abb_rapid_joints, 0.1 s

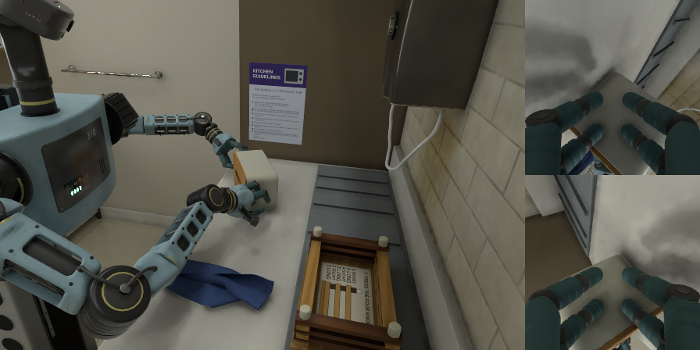R joints 54 7 -80 94 -159 38 56, 468 229 56, 46 78 -41, -47 -18 -87, 18, tips 19 -17 131, 19 17 131, -19 17 131, -19 -17 131. L joints 122 135 -123 107 -55 56 -42, 373 480 53, 76 -47 -46, 60 23 77, 18, tips 19 17 131, 19 -17 131, -19 -17 131, -19 17 131. Torso joints 696. Base. Camera 576 -615 563, -11 89 -45, 99 13 2
T_ROB_R: MoveAbsJ [54.3,7.2,-79.5,94.3,-159.4,37.8,55.9], vmax, fine, tool0;
T_ROB_R: g_MoveTo 17.6;
T_ROB_R: Set_thumb [18.7,-16.8,131.0];
T_ROB_R: Set_index [18.6,17.0,131.2];
T_ROB_R: Set_middle [-18.6,16.7,131.0];
T_ROB_R: Set_ring [-18.6,-17.1,131.2];
T_ROB_L: MoveAbsJ [122.4,134.5,-123.4,106.5,-55.4,56.2,-42.2], vmax, fine, tool0;
T_ROB_L: g_MoveTo 17.7;
T_ROB_L: Set_thumb [18.6,17.0,131.0];
T_ROB_L: Set_index [18.6,-16.9,131.2];
T_ROB_L: Set_middle [-18.6,-16.9,131.1];
T_ROB_L: Set_ring [-18.6,16.8,131.1];
Set_torso [695.5];
Set_base [0.0,0.0,0.0];

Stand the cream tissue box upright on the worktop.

T_ROB_R: MoveAbsJ [55.3,6.9,-79.1,95.3,-156.9,40.5,56.3], vmax, fine, tool0;
T_ROB_R: g_MoveTo 18.0;
T_ROB_R: Set_thumb [18.7,-17.0,131.0];
T_ROB_R: Set_index [18.6,17.4,131.3];
T_ROB_R: Set_middle [-18.6,16.6,131.3];
T_ROB_R: Set_ring [-18.6,-16.8,131.4];
T_ROB_L: MoveAbsJ [120.3,133.3,-122.1,109.8,-56.3,54.9,-37.9], vmax, fine, tool0;
T_ROB_L: g_MoveTo 18.0;
T_ROB_L: Set_thumb [18.6,16.6,131.0];
T_ROB_L: Set_index [18.6,-17.2,131.3];
T_ROB_L: Set_middle [-18.6,-17.4,131.3];
T_ROB_L: Set_ring [-18.6,17.5,131.3];
Set_base [0.0,0.2,0.0];
